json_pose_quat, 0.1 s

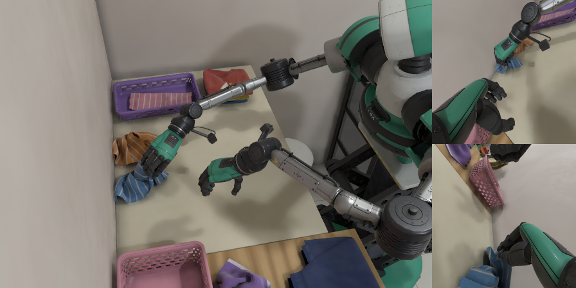R 753 -83 838, 60 12 -79, 31 87 37, 0, tips 12 41 124, 21 48 125, 2 49 126, -12 47 121, -28 49 109. L 574 69 906, 1 0 -100, -86 51 -1, 50, tips 15 -15 124, 21 -79 125, 4 -79 125, -13 -80 122, -28 -82 110. Base. Camera 739 776 1772, -15 -70 -69, -98 20 0
{"right": {"position": [0.753, -0.083, 0.838], "rotation": [0.297, 0.212, 0.921, 0.135], "gripper": 0.000, "thumb": [0.012, 0.041, 0.124], "index": [0.021, 0.048, 0.125], "middle": [0.002, 0.049, 0.126], "ring": [-0.012, 0.047, 0.121], "little": [-0.028, 0.049, 0.109]}, "left": {"position": [0.574, 0.069, 0.906], "rotation": [0.001, -0.494, 0.869, -0.003], "gripper": 0.050, "thumb": [0.015, -0.015, 0.124], "index": [0.021, -0.079, 0.125], "middle": [0.004, -0.079, 0.125], "ring": [-0.013, -0.080, 0.122], "little": [-0.028, -0.082, 0.110]}, "base": [0.000, 0.000, 0.000]}

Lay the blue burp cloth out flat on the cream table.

{"right": {"position": [0.750, -0.081, 0.846], "rotation": [0.296, 0.212, 0.922, 0.136], "thumb": [0.018, 0.066, 0.114], "index": [0.020, 0.037, 0.120], "middle": [0.004, 0.040, 0.122]}, "left": {"position": [0.574, 0.069, 0.905], "thumb": [0.015, -0.014, 0.124], "index": [0.021, -0.079, 0.126], "ring": [-0.013, -0.081, 0.122]}}
